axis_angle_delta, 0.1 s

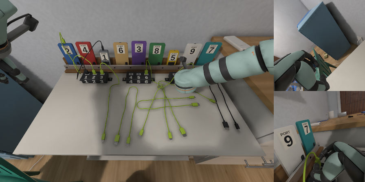R 685 -281 55, 85 -2 -53, -1 -100 3, 6, tips 15 26 90, 15 50 91, 6 38 53. L 445 325 213, 0 -1 -100, 0 -100 1, 15, tips 14 -20 90, 14 -59 92, 5 -37 62. Base. Head 0 33. Camera 240 0 432, 63 0 -77, 0 -100 0

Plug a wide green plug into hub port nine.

right position: 0.0 0.0 -0.3; rotation: -0.22 0.35 -0.91 0.1; gripper: 0.0; thumb: 0.1 0.5 -0.2; index: 0.1 -0.4 -0.2; middle: 0.0 0.0 0.0
left position: 0.0 0.0 0.0; thumb: 0.0 0.0 0.0; index: 0.1 -0.1 0.0; middle: 0.0 0.0 0.0
base: 0.0 0.0 0.0
